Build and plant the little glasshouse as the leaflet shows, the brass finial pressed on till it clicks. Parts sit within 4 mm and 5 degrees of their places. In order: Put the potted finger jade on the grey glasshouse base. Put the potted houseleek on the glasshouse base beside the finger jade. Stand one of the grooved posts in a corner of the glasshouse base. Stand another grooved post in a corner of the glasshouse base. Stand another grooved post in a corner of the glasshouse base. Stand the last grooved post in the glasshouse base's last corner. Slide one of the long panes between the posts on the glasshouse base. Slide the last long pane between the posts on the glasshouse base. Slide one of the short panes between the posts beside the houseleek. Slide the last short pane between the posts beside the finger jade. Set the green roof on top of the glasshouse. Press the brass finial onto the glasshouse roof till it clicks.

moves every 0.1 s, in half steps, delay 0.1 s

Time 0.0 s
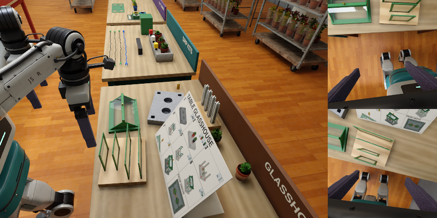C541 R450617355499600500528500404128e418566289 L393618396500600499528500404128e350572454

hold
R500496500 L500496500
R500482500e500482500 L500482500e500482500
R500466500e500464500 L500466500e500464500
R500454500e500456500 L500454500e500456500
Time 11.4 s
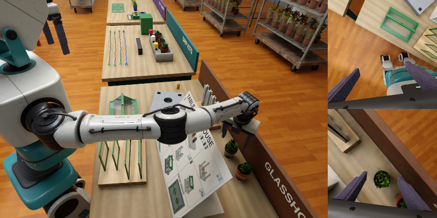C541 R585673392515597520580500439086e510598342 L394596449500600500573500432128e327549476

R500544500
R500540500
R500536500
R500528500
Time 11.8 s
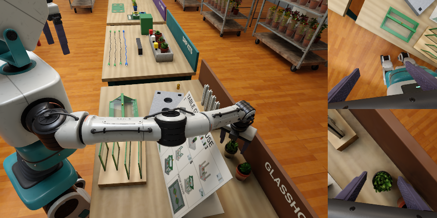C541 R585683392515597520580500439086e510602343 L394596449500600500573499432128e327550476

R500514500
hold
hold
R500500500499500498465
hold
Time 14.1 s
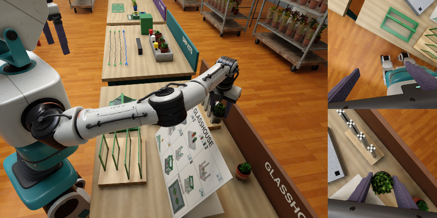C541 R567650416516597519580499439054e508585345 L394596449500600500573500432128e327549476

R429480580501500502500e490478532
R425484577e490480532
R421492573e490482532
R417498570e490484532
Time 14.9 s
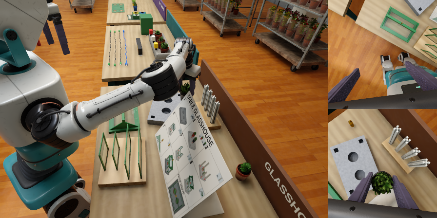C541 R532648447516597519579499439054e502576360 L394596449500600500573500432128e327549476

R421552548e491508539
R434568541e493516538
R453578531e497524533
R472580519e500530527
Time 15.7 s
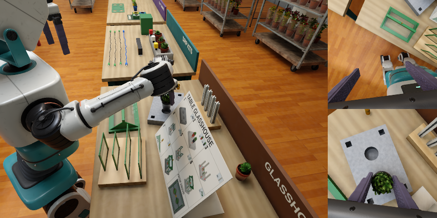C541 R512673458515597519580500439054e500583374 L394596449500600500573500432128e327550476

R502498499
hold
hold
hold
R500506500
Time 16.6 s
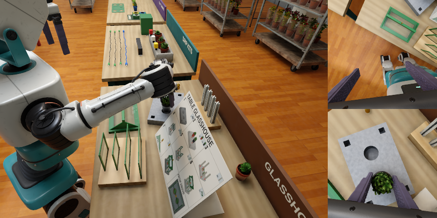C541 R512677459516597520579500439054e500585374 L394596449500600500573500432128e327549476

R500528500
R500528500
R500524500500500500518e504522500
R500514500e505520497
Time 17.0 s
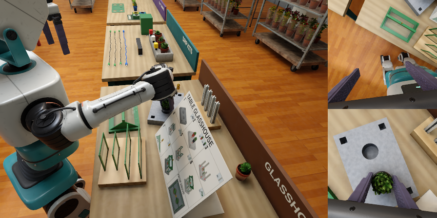C541 R513683459516597520580500439054e501588375 L394596449500600500573499432128e327549476

Re503508496
hold
hold
hold
R500482500
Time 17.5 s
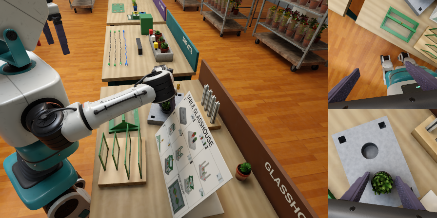C541 R513684459516597520579500439072e501591375 L394596449500600500573500432128e327550476

R500464500
R499452498
R499448498
R500446500
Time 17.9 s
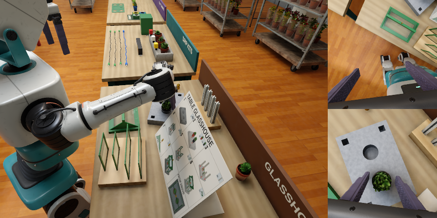C541 R512678458516597520579500439072e502588374 L394596449500600500573500432128e327550476

R504448500500500500513e495472491
R522446491500504500500e497472486
R543446480500508500500
R567452469500510500500
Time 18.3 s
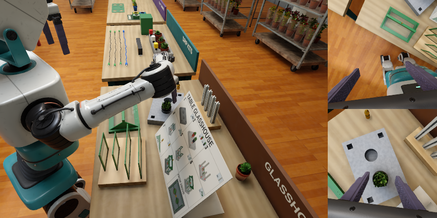C541 R514666458516597520579500438072e501582371 L394596449500600500573499432128e327550476

R584458463500510500500
R590466457500512500500
R591470455500512500500e507498478
R587476446498512501500e506498477
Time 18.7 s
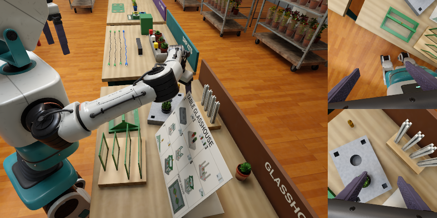C541 R531656450517597519574500432085e503582365 L394596449500600500573499432128e327550476

R582480437500512500500e508502469
R575488427499512498500e510504459
R571492420499512498500e510504454
R564498415500512500500e510506450
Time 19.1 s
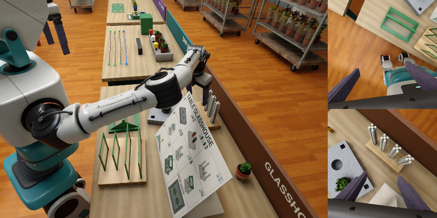C541 R550652437518597517567500426085e505582358 L394596449500600500573499432128e327550476

R559502410500512500500e508508446
R554504409500512500500e507510444
R550508406499510498500e504508444
R547510405499510498500
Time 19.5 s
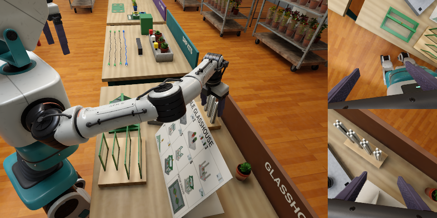C541 R563652418519597516561501420085e507584346 L394596449500600500573499432128e327550476

R546510406500512500500
R545510404498512501500
R545512404498512501500
R545514404500512500500e496510462
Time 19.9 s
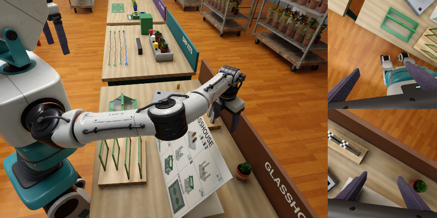C541 R574654398521597514554500416085e508587334 L394596449500600500573499432128e327550476

R545516404500512500500
R543520405499512498500
R542526408497512499500
R539534419500510500500
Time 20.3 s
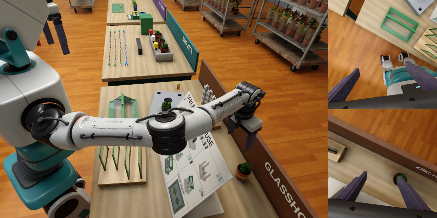C541 R584658377522597512546501411085e507590327 L394596449500600500573499432128e327550476

R533542433500510500500
R520542456
R511534478499504498500
R505520493499504498500
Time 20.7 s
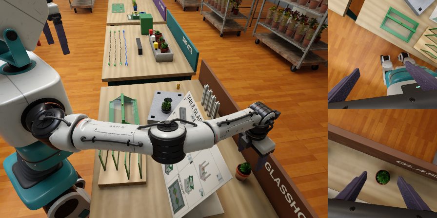C541 R591666363522597510540501408085e508595325 L394596449500600500573499432128e327550476

hold
hold
hold
R500516504
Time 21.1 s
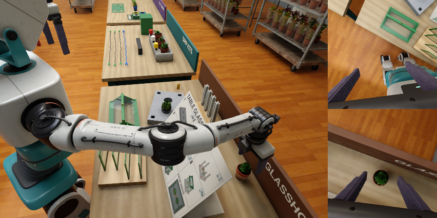C541 R592669362523597510539500408085e508596325 L394596449500600500573499432128e327550476

R501534506
R500544504498500501500
R501546502
R501544502
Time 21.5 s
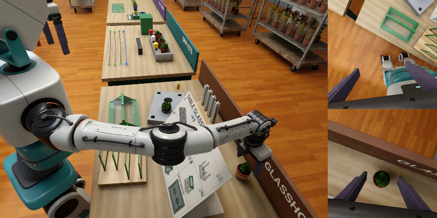C541 R592675363523597509539500408085e508598326 L394596449500600500573500432128e327550476

R500540500
R500534500
R500528500
R500516500
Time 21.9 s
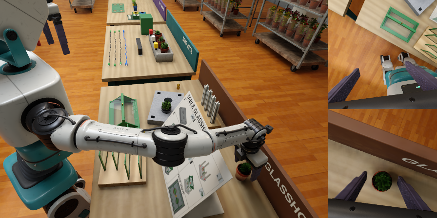C541 R592684363523597509539499408085e509602328 L394596449500600500573500432128e327550476

hold
hold
R500500500500500500466
hold
hold
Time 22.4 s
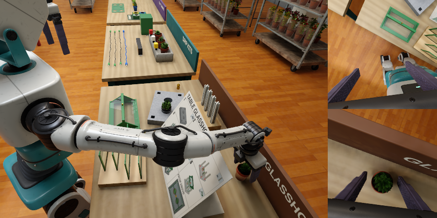C541 R592686363523597509539499408085e509603328 L394596449500600500573500432128e327550476

hold
hold
hold
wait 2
R499482503500498500500
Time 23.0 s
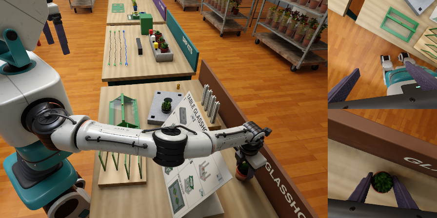C541 R592686363523597509539499408055e509603328 L394596449500600500573500432128e327550476

R497462504
R495436512501496502500
R488418524500492500500
R478418548500490500500e495460496
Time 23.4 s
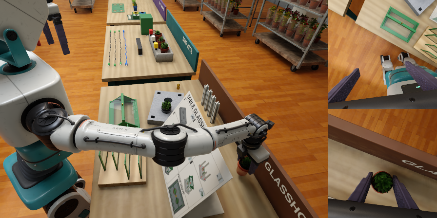C541 R591676365522597510541500409055e509600327 L394596449500600500573500432128e327550476

R467428567500490500500e497464504
R460444584500490500500e498468513
R456460593501490502500
R453472597501490502500
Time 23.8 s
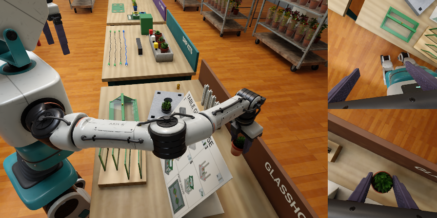C541 R583661380522597511548499412055e508593327 L394596449500600500573500432128e327550476

R453482599500488500500
R453488599500488500500
R453490599501490502500e501482549
R453492599501490502500
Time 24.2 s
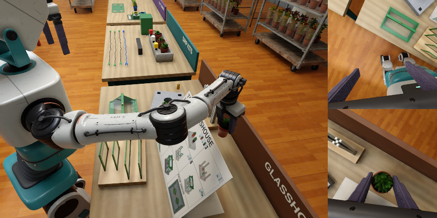C541 R573658401521597513555500416055e508590335 L394596449500600500573500432128e327550476

R454490601502490499500
R452492602502490499500
R451492600501488502500
R450496598501488502500e491492570
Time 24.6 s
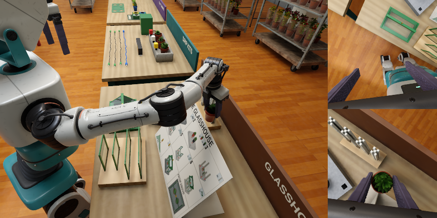C541 R562656423519597515561500421055e508587348 L394596449500600500573500432128e327550476

R450498598502490499500e487490570
R448500595501490497500
R444504595500490500500
R441508594500490500500
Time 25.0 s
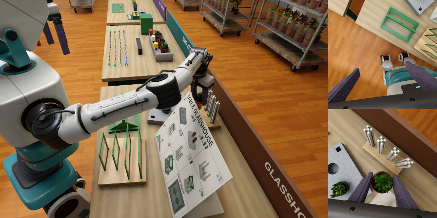C541 R550656444518597516567500426055e505586363 L394596449500600500573500432128e327550476

R439514591500490500500
R434520586502490499500e473506566
R430524582503488501500
R430530577502488499500
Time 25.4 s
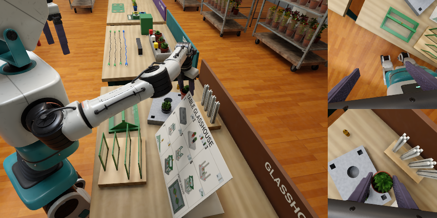C541 R535659463517597518573500431055e499588379 L394596449500600500573500432128e327549476

R431536575500490500500
R434540568500490500500
R443540559500492500500
R460538541502494499500e475520534
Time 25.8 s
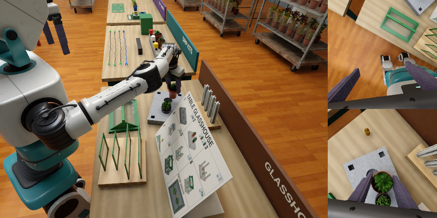C541 R520668478515597519578500437055e491594392 L394596449500600500573500432128e327549476

R478532523502494499500e486514521
R492520506
R498506501
hold
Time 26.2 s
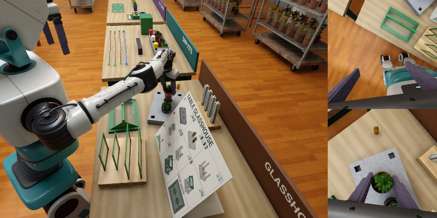C541 R516674482515597520580500440055e487597397 L394596449500600500573500432128e327549476

R500498500
R500500500
R499508498500502500500
R497516499
R497522499
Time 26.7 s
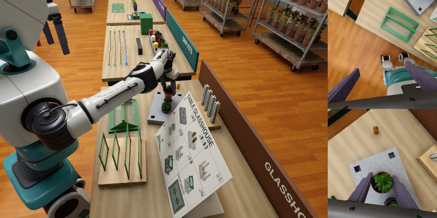C541 R515675482515597520579500439055e488598396 L394596449500600500573500432128e327549476

R500526500
R500528500
R500528500
R500526500
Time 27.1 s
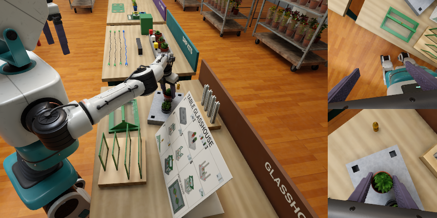C541 R515680482515597520579500439055e488601397 L394596449500600500573500432128e327549476

R500524500500500500518
hold
R500504500
hold
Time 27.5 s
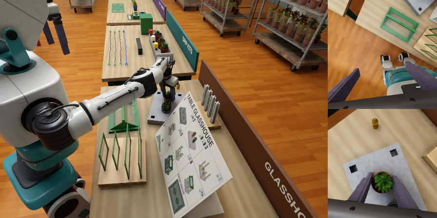C541 R515684482515597520579500439055e487603397 L394596449500600500573500432128e327549476

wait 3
R500500500
hold
hold
R500482500 L501510520502498499460
R500462500 L503520541503496496460
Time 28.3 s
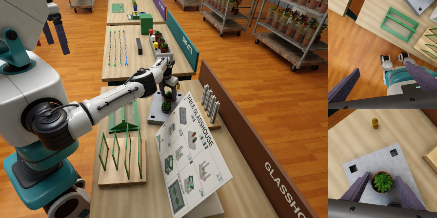C541 R515684482515597520579500439073e487604397 L394596449500600500573500432128e327549476

R500450500 L505530565504494495460
R500448500e498464501 L507538582506492495500
R500448500e496466500 L509544590506490495460e478536523
R498446496500502500500 L508546593508490494460e479536520
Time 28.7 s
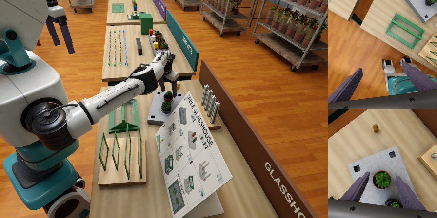C541 R515675482515597520579500439073e488598396 L395602462503600503576499435101e324556481

R488444477496508502500 L509544595509490495460e482536521
R477442456496514505500 L509544595509490495500e486536521
R464446435496516505500 L511544594508492494500e487534518
R457452418496518505500 L509544595508492494500
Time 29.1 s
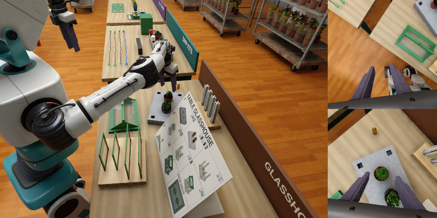C541 R513663477515597517576500435073e490589392 L396612482506600508581500441042e320564486

R454458411495520507500 L509544595511490494500
R451460411493520508500 L509544595511490494500
R451460411493520508500e514456432 L509544595509490495500
R450460409495520507500e510458432 L509542595509490495500
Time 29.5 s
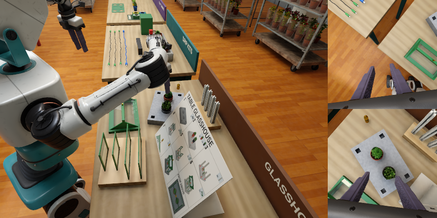C541 R504653459514598512566500425073e497577376 L398622503509599514585500447042e318571489

R450462409495520507500e507464431 L509542595511490494500
R451462411495518507500e504470435 L509542595511490494500
R449460411495518507500e501474434 L510542592509492495500
R449460411494520510500e501478432 L510540587509492495500
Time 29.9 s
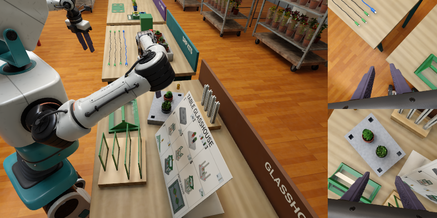C541 R494644439511599508554500416073e499569360 L399632523511597521589500453042e319576492

R451460411494520510500e497480434 L508534575509492495500
R449460411495520507500 L507524557507494496500
R449460411495520507500 L505512531
R449460411496520509500
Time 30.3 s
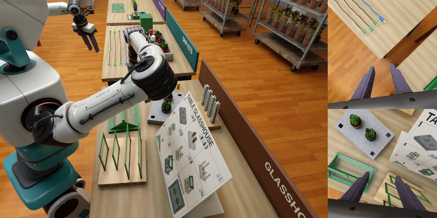C541 R483635420507600504541500409073e499564345 L400639539512596526591500458042e322579494

R452460412496520509500e490496429
R454462416497518508500e485496433 L500498500
R459468431497516506500
R469476449497512506500
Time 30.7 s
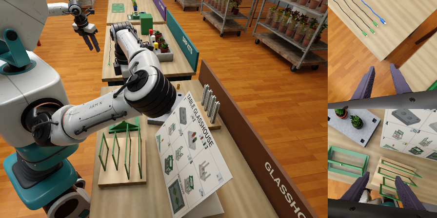C541 R473627401503600501528500404073e497563329 L400640541512596527591500458042e322579494

R482488471
hold
hold
hold
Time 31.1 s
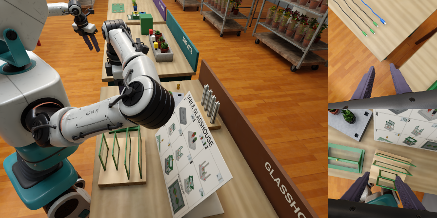C541 R469623393500600500523500403073e496564323 L400640541512596527591500458042e322579494

B500500498
B500500491
B501500481
B502500470
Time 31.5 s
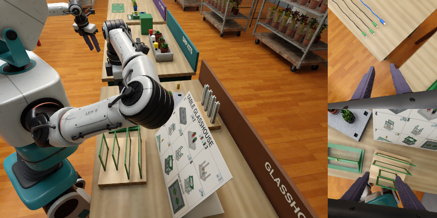C541 R469623393500600499522500402073e496564323 L401640540512596527591500458042e324579495

R502500499500502500500 L504500498 B502500461
B503500452
L502500499 B503500445
B504500438
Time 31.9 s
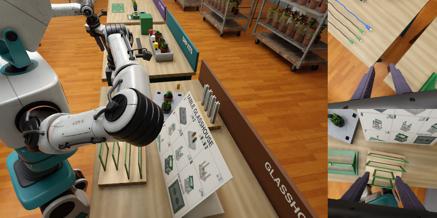C541 R472623383500600499510499400073e490564310 L421640537515596525585500448042e338579501

L502500499 B504500432
R499500498 B505499426
L502500499 B505499423
B505500421
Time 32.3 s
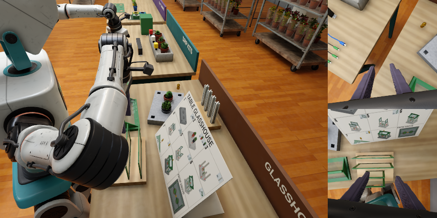C541 R473623365500600500489500401073e476564290 L455640527520596521573500431042e367579508

B505500420
B505500420
B504499422
B504499424
